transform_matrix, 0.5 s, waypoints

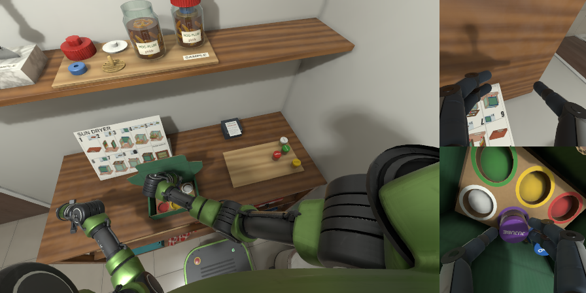R 474 137 61, 8 9 -99, -59 80 2, 47, tips 0 -32 145, 12 32 147, -12 32 146. L 462 543 139, 45 35 -82, -2 92 38, 66, tips 0 42 145, 12 -41 147, -12 -41 147. Base. Camera 102 -15 939, 54 -14 -83, -25 -97 0
right matrix: -0.800 -0.594 0.082 0.474 -0.588 0.804 0.087 0.137 -0.118 0.021 -0.993 0.061; gripper: 0.047; thumb: 0.000 -0.032 0.145; index: 0.012 0.032 0.147; middle: -0.012 0.032 0.146
left matrix: -0.893 -0.020 0.450 0.462 0.156 0.924 0.349 0.543 -0.423 0.382 -0.822 0.139; gripper: 0.066; thumb: 0.000 0.042 0.145; index: 0.012 -0.041 0.147; middle: -0.012 -0.041 0.147
base: 0.000 0.000 0.000

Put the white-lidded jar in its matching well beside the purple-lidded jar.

right matrix: -0.807 -0.584 0.083 0.467 -0.578 0.811 0.085 0.109 -0.117 0.020 -0.993 0.111; gripper: 0.048; thumb: 0.000 -0.033 0.146
left matrix: -0.893 -0.020 0.450 0.462 0.156 0.924 0.350 0.542 -0.423 0.382 -0.822 0.139; gripper: 0.067
